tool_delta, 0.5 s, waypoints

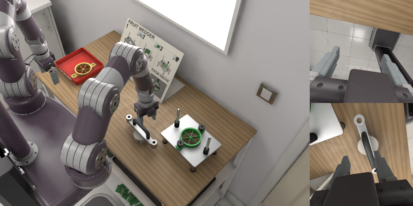R -31 1072 766, 1 100 -1, -85 1 -53, 55. L -482 975 947, 0 100 1, 70 1 -71, 94. Base. Camera 2129, 0 78 63, 100 0 0

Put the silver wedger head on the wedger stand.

R476519508499499483500 L500500500 B500500500
